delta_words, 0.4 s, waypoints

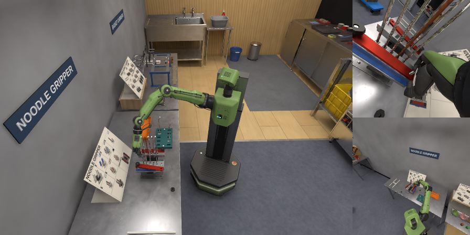R -284 1070 887, -12 99 0, 1 0 -100, 20, tips 17 22 106, 17 72 107, 6 44 75, -10 40 66. Base. Camera 1973, -1 65 76, 100 2 0

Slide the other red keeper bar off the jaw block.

R down 1 tipaway 0 close 6t500505500i500496500m500500500r500500500 B500500500
